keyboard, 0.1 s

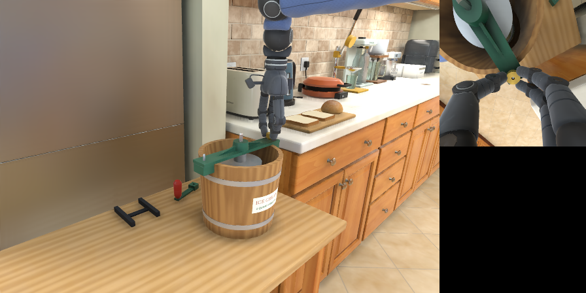R 156 270 895, 0 100 -1, -16 1 99, 15, tips 0 -22 176, 15 16 177, -15 17 178. Base. Camera 513, 1 34 94, 100 -2 0

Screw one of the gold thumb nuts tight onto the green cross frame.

> x15 thumb 0 -2 1 index 0 1 0
